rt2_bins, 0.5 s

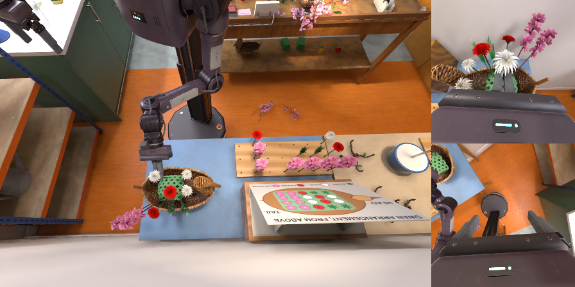R 402 -193 536, 0 -1 -100, 0 -100 1, 110. L 593 216 213, 73 38 -57, 37 -92 -15, 2. Base. Camera 659 493 960, -34 -16 -92, -39 92 -2

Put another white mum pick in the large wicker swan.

0 127 128 128 128 128 128 0 143 124 133 137 133 135 255 128 128 128
